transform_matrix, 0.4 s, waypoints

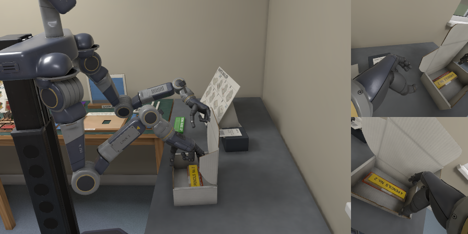R 461 -167 143, 2 2 -100, 100 -8 2, 91, tips 15 -6 124, 24 100 126, 6 100 125, -10 40 66, -21 39 59. L 563 112 155, -17 -68 -71, -97 24 0, 49, tips 15 -15 124, 24 -79 125, 6 -80 125, -10 -40 66, -21 -39 60. Base. Camera 370 -1127 749, 6 91 -40, 100 -9 -5
right matrix: 0.077 0.997 0.023 0.461 0.997 -0.078 0.023 -0.167 0.025 0.021 -0.999 0.143; gripper: 0.091; thumb: 0.015 -0.006 0.124; index: 0.024 0.100 0.126; middle: 0.006 0.100 0.125; ring: -0.010 0.040 0.066; little: -0.021 0.039 0.059
left matrix: -0.171 -0.970 -0.171 0.563 -0.689 0.242 -0.684 0.112 0.705 0.001 -0.710 0.155; gripper: 0.049; thumb: 0.015 -0.015 0.124; index: 0.024 -0.079 0.125; middle: 0.006 -0.080 0.125; ring: -0.010 -0.040 0.066; little: -0.021 -0.039 0.060
base: 0.000 0.000 0.000

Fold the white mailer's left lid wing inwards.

right matrix: 0.073 0.997 0.014 0.492 0.997 -0.073 -0.002 -0.160 -0.001 0.014 -1.000 0.071; ring: -0.010 0.040 0.067
left matrix: -0.172 -0.970 -0.174 0.577 -0.686 0.245 -0.685 0.059 0.707 0.001 -0.708 0.143; gripper: 0.046; thumb: 0.015 -0.016 0.124; index: 0.024 -0.077 0.125; middle: 0.006 -0.078 0.125; little: -0.021 -0.039 0.059
